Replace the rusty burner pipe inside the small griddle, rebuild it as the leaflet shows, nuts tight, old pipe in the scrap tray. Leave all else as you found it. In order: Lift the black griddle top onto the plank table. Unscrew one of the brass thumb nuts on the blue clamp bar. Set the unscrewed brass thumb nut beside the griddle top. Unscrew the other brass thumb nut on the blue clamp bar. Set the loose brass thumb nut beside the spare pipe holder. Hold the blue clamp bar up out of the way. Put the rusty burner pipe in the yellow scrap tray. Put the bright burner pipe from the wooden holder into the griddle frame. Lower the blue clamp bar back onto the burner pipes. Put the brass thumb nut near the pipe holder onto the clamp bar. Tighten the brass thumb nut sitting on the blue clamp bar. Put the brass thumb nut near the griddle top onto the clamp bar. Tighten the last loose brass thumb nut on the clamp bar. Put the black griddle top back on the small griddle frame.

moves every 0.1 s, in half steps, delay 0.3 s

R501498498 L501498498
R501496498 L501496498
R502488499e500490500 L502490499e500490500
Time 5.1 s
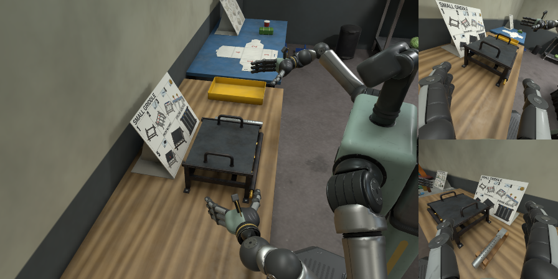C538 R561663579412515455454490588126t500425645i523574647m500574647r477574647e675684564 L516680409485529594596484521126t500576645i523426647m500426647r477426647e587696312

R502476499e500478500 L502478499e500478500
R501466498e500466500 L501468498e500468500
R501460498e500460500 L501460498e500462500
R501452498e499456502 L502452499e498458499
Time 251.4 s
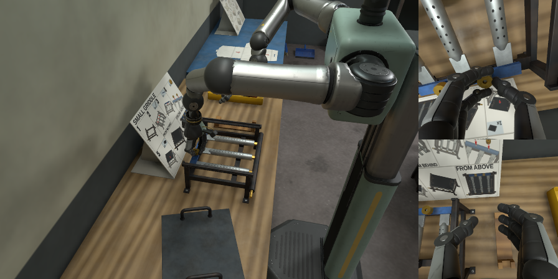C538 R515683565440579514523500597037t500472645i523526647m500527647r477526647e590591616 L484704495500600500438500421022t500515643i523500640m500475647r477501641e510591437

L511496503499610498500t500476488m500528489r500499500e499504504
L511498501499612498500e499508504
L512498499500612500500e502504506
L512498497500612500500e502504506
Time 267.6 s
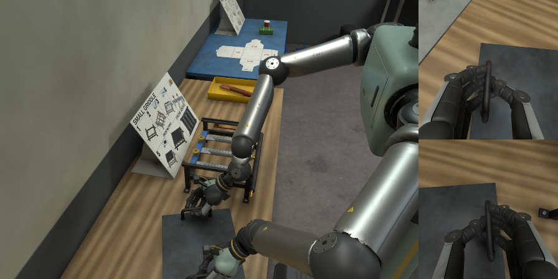C538 R484718433434575493490500600001t500491643i523509646m500509646r477490636e555617496 L492718371434574491487500599000t500507643i523490646m500494646r477511637e552610317

R509378508500506500500r500498499 L494382502500510500500
R512380511500508500500 L493380504500510500500
R522398533500508500500 L503398526499510498500e496464501
R539426564500508500500 L519426557498512499500e462468528
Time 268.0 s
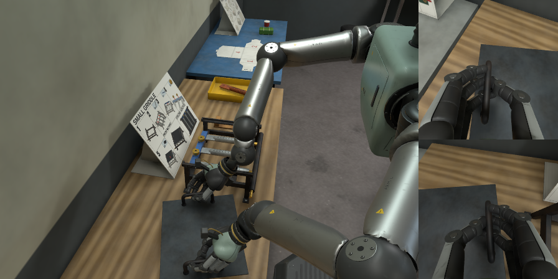C538 R486698433434575496494500600000t500491643i523509646m500509646r477490639e553606501 L491698371434574494491500600000t500507643i523490646m500494646r477511637e559602309

R550454594502510499500 L530454587498512501500
R556476605500508500500 L537476598498510499500
R556490607500508500500 L539490599499510498500
R557494604502508499500 L539494597499510498500
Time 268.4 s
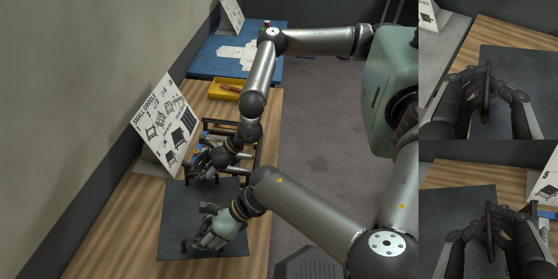C538 R491679439434575500501501600000t500491643i523509646m500509646r477490638e553597508 L491679377434575499498500600000t500507643i523490646m500495646r477512637e558595309

R559492602502508499500 L541494596499510498500e425492607
R559492602502508499500 L543494596500510500500e426472624
R559492604502508499500 L543494598499510498500e435450642
R559492604500506500500 L543494598498510499500e453434653
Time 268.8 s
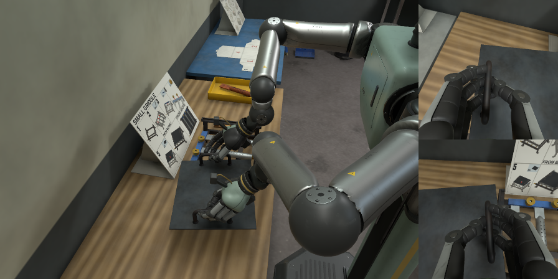C538 R503678461435576505509501600000t500491643i523509646m500509646r477490638e558595525 L499678399434575503505500600000t500507643i523490646m500495646r477512637e541594328

R562494605499506498500 L543494598498512499500e472434654
R561492603502508499500 L543494596499510498500e491440648
R560492599502508499500 L542494594499510498500e507450638
R557492596502508499500 L539494591499510498500e516466620
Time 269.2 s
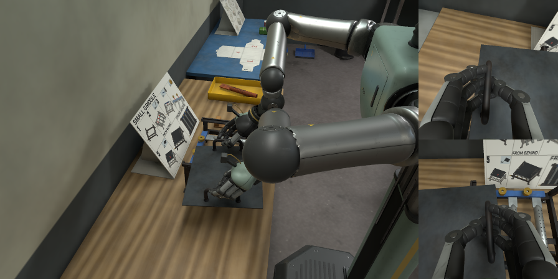C538 R515679482436576509515501599000t500491643i523509646m500509646r477489638e567594542 L507679420435575508511500599000t500507643i523490646m500495646r477512637e527585360

R552494587500506500500 L536496581499510498500e518484589
R544492571500504500500t500534475i500474486r500499499 L531496564499508498500e518486568
R532490547502502499500 L520492540499506498500e518480547
R516488518 L510490512t500465472i500524489e508484514
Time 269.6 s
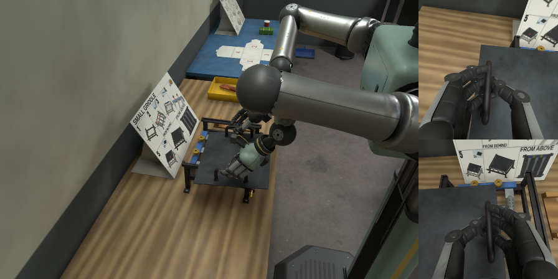C538 R528680505437577514522500597000t500491643i523509646m500509646r477489638e589594564 L516680445436576512519500598000t500507643i523491645m500496646r477512637e528575398

L502492493e503490495
Le499494488
hold
R497486511 L497492503
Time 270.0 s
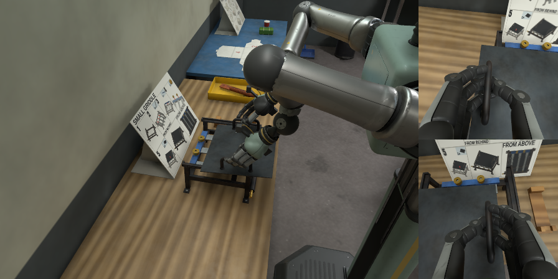C538 R533681514438577515525501597000t500491643i523509646m500509646r477489638e596594569 L520680454436576513521500598000t500507643i523491645m500496646r477512637e531573406

R488484531502498499500 L487494520502502499500
R477484544504498501500 L477496536504502499500
R469484551506498500500 L471498544506502498500
R466484554506498500500 L467498545506502498500
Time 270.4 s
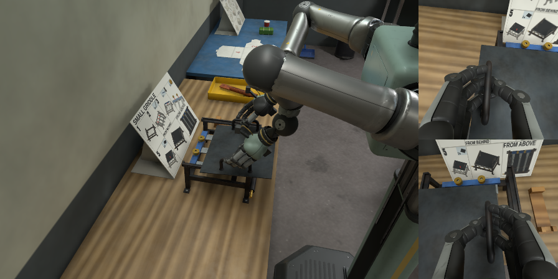C538 R532681515438577516524500597000t500491643i523509646m500509646r477489638e599594571 L518681455437576514521500598000t500507643i523491646m500496646r477512637e531573406

R466482549506498500500 L467498543506502498500
R474488541e517494508 L472500533e493504492
R483496526502498501500e511496503 L482506518e496510501
R489502514502498501500 L489510505502502499500e496516499
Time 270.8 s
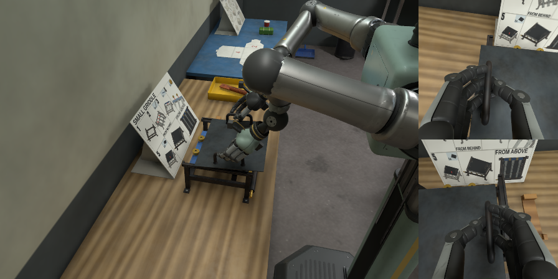C538 R525680526439577518524496597000t500491643i523509646m500509646r477489638e606594574 L511682466437576517521496598000t500507643i523491646m500496646r477512637e531576407

R491506505 L491510498e494516493
R491502498 L491506492e494508487
R493494496 L492498488e494502487
R496490495 L494494487e496500493
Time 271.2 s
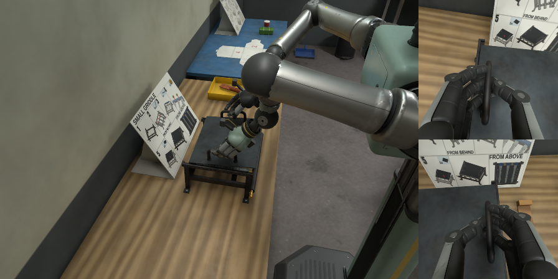C538 R521683531439577520524495597000t500491643i523509646m500509646r477489638e606595574 L507686471437576517521495598000t500507643i523490646m500496646r477512637e531580409

R499494498498498501500 L499494490498502499500e499498498
R500500500494498502500 L498494494496502499500
R497498503 L496494495496502499500
R495494504498498501500 L494494495496502499500
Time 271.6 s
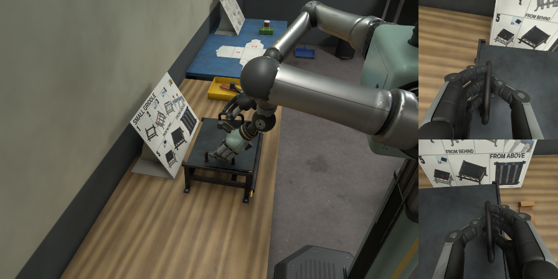C538 R519684531439577520525494597000t500491643i523509646m500509646r477489638e605595573 L506687471437576518521495598000t500507643i523490646m500496646r477512637e530580408

R490490503 L491494496
R492490502501498502500 L491494496500502500500
R498494501501498504500 L496498495501502502500
R501496502502498506500 L500500494501504504500
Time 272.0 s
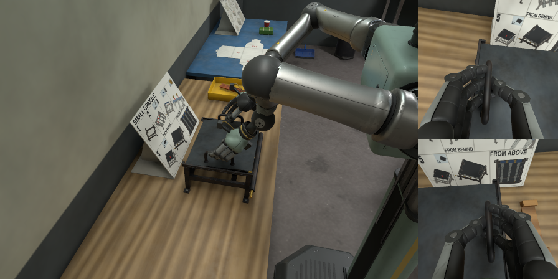C538 R519687532438577518525498597000t500491643i523509646m500509646r477490638e606597574 L505688471436576515521498598000t500507643i523490646m500496646r477512637e531581410

R500498500502498506500 L500502494501504504500
R500498500502498506500 L500502494502502506500
R502500499502498506500 L500504494502502506500e494518495
R500498500501498504500 L501502496e492516488
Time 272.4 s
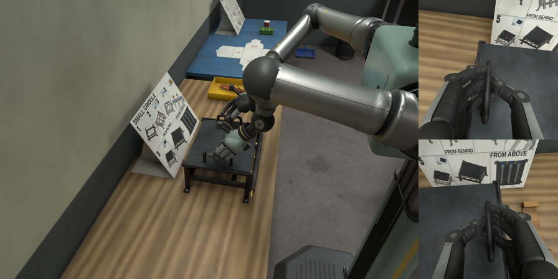C538 R518688532436575518525498597000t500491643i523509646m500509646r477490638e607599574 L504689471434574516521498598000t500507643i523490646m500496646r477512637e532582412

R500498500 Lt500466473i500526488m500518489
Lt500468475i500528486m500520488r500501500
hold
hold
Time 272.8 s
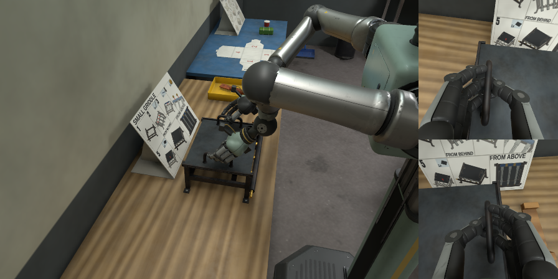C538 R518689532433572519525498597000t500491643i523509646m500507646r477489638e608599574 L504690471431571516521498598000t500505642i523489646m500496646r477512637e531585412

R503490497500500500500 L503492497500500500500
hold
L503492497
hold
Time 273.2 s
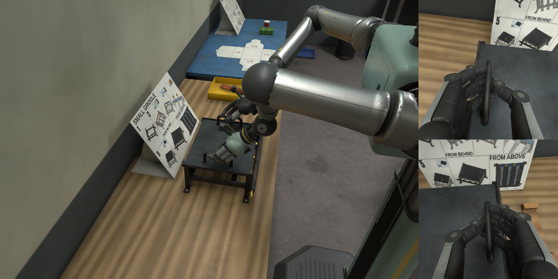C538 R518689532433572519526498597000t500491643i523508645m500506645r477489637e609600574 L505690471431571516521498598000t500505642i523489646m500494646r477512637e531586412

R505490496500500500500 L505490496500500500500
hold
hold
Lt500469475m500521488
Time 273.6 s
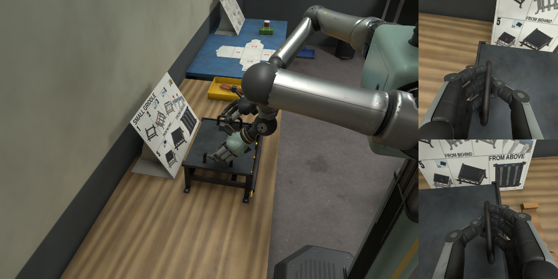C538 R518689532433571520526498596000t500492643i523508645m500506645r477489637e608600574 L505690471431571515519498598000t500505642i523489646m500494646r477512637e531586413

R505490496500500500500 L507490496500500500500t500470476i500529485
Lm500520488
R505490496t500533475m500481489 Lt500471476
Rt500532475m500482489 Lt500472476m500519488
R503496497t500527482i500480491m500485491r500499499 L501498496t500478481i500524489m500515491
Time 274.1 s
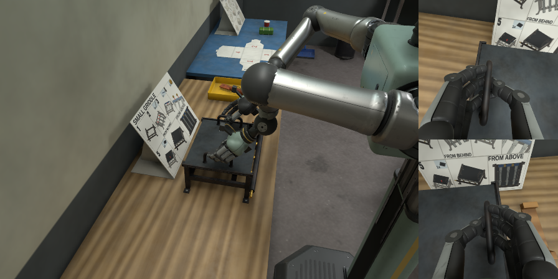C538 R519689532433571521528498596000t500492643i523508645m500506645r477489637e608600574 L505690471431571514518498598000t500505642i523489646m500494646r477512637e532586414

R499498498499494498500t500510494i500492497m500495497 L500500494500506500500t500494494i500510497m500503498
R498498499499490496500t500499500i500499500m500501500r500501500 L500500494499510498500t500505500i500500501m500495502
Rt500499500i500499500m500501500 L500500494501508496500t500505500i500499500m500494502r500499500
Rt500499500i500501500m500501500r500502501 L501500496t500504500i500499500
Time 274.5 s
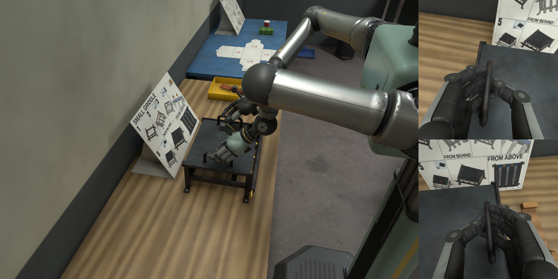C538 R518689532432571521528498596000t500492643i523509645m500506645r477488637e608600574 L504690471430570514518498598000t500505641i523489646m500494646r477512637e532587414

Rr500502501 Lt500502500i500499499r500498500
Rt500499499i500502500m500501499r500503501 Lt500501500i500497500m500498500r500496501
Rt500494500i500506500m500506500r500512504 Lt500505501i500494500m500494500r500488504
Rt500488500i500511500m500512500r500523506 Lt500510502i500491500m500491499r500477507
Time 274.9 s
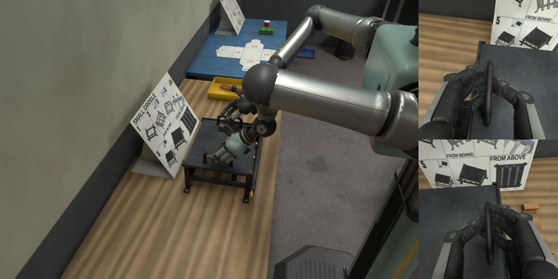C538 R518689532432571518524498597003t500488644i523511646m500509646r477490637e609600575 L504691471432571517522498598005t500511641i523488647m500488647r477512637e531586411

Rt500486501i500514500m500515500r500526506 Lt500514503i500489500m500489500r500474508
Rt500486501i500513501m500513501r500525505 Lt500515502i500488500m500489500r500475506
Rt500487501i500511501m500512501r500520503 Lt500514501i500488500m500489500r500480503
Rt500487501i500511501m500511501r500517502 Lt500513501i500488500m500489500r500483502
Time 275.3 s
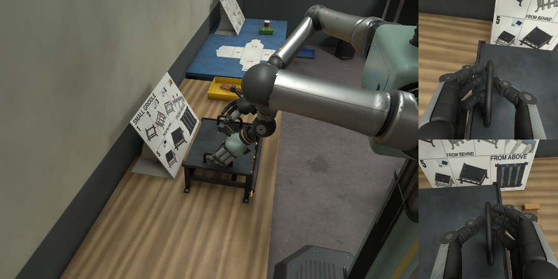C538 R518689532433572518524498597022t500479644i523521646m500519646r477510643e609600575 L504691471432571517522498598021t500519643i523479647m500480647r477492643e531586411

Rt500487500i500511500m500511500r500515501 Lt500513501i500489500m500489500r500485501
Rt500491500i500507500 Li500491500m500491500r500486501
Rt500496500 Lt500505500i500496500m500495499r500488500
R501498498 Li500499500r500491500
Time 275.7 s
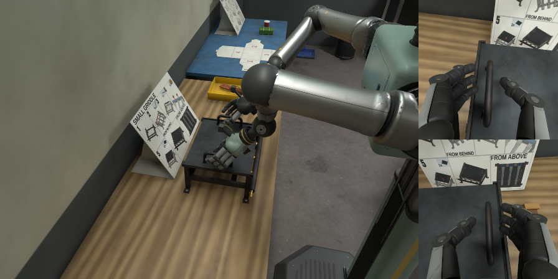C538 R518689532433572518524498597051t500465645i523535647m500533647r477532647e609600575 L504691471432571517522498598050t500534645i523465647m500467647r477471647e531585411

Lt500501500i500501500r500498500
Lr500501500
Lr500502500
Lr500502500
